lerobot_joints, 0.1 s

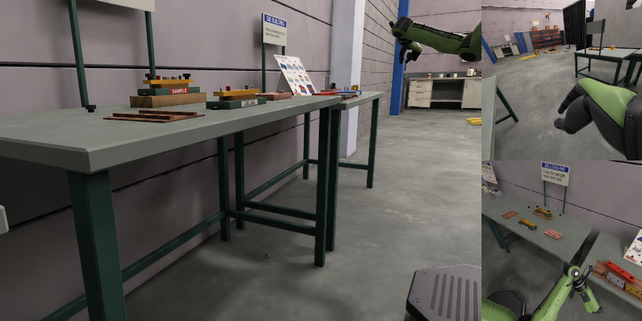R joints 23 60 90 -111 128, 437 -666 1010, 40 -52 -76, -75 -66 6, 4, tips 15 34 124, 16 61 126, 6 44 71, -10 40 62. Torso joints 646. Base. Camera 162 1147 944, 55 -80 -24, -83 -56 -2
{"j1.pos": 23.4, "j2.pos": 59.8, "j3.pos": 90.1, "j4.pos": -110.8, "j5.pos": 127.6, "grip.pos": 4, "thumb_x.pos": 14.7, "thumb_y.pos": 33.6, "thumb_z.pos": 124.1, "index_x.pos": 16.4, "index_y.pos": 61.3, "index_z.pos": 126.1, "middle_x.pos": 6.4, "middle_y.pos": 43.7, "middle_z.pos": 70.6, "ring_x.pos": -9.9, "ring_y.pos": 40.4, "ring_z.pos": 62.4, "t1.pos": 646.0, "forward.pos": 0.0, "left.pos": 0.0, "turn_left.pos": 0.0}

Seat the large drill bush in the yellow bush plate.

{"j1.pos": 22.9, "j2.pos": 60.5, "j3.pos": 91.0, "j4.pos": -108.8, "j5.pos": 117.9, "grip.pos": 30, "thumb_x.pos": 14.7, "thumb_y.pos": 17.3, "thumb_z.pos": 124.0, "index_x.pos": 15.0, "index_y.pos": 76.5, "index_z.pos": 126.1, "middle_x.pos": 6.4, "middle_y.pos": 43.8, "middle_z.pos": 72.9, "ring_x.pos": -10.0, "ring_y.pos": 40.0, "ring_z.pos": 65.7, "t1.pos": 646.0, "forward.pos": 0.0, "left.pos": 0.0, "turn_left.pos": 0.0}
